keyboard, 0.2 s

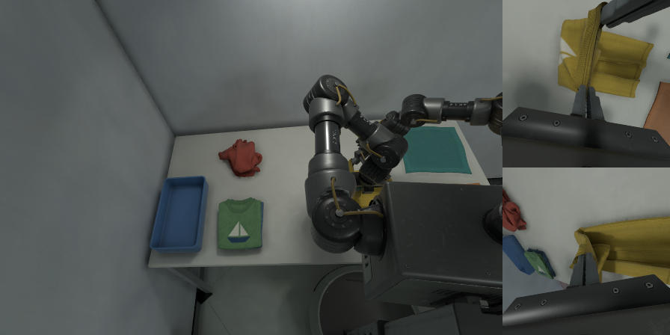R 285 943 623, -51 86 -9, 86 51 -1, 2. L 273 944 502, -1 97 22, 100 1 -1, 4. Base. Camera 1074, -12 83 55, 99 14 0

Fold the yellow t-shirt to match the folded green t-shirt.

R> d19 f8 s1 k1 x2 L> d19 f8 k1 j2 x4
